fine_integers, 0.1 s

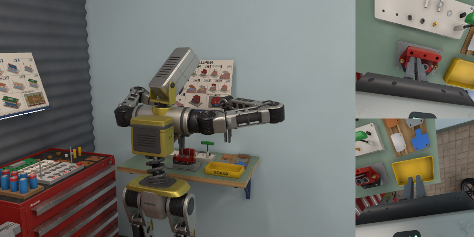R 322 -237 182, 14 1 -99, 4 -100 0, 9. L 343 37 110, 14 1 -99, 4 -100 0, 4. Base. Camera -1371 -723 651, 89 41 -20, 41 -91 -1
32241,-23717,18161,-31285,-669,-2154,853,34346,3733,11040,-31277,-586,-2195,445,0,0,0

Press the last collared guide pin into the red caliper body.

32203,-23706,18138,-31279,-659,-2152,927,34346,3733,10940,-31275,-583,-2205,1445,-8,-2,1
